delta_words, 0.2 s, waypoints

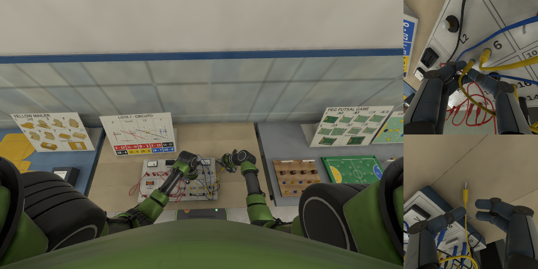R 151 969 277, -5 100 -6, 88 1 -48, 14, tips 0 -16 129, 12 15 130, -12 15 130. L -103 957 233, -36 92 15, 64 36 -68, 0, tips 0 2 140, 12 -16 147, -12 0 141. Base. Head 0 62. Camera 1024, 0 88 47, 100 0 0

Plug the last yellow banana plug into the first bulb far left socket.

R left 7 down 22 away 7 tipaway 2 cw 6 tipleft 4t500500499i500499500m500500500 L left 1 down 7 near 1 tipnear 1t500482490i500528487m500510495 B500500500
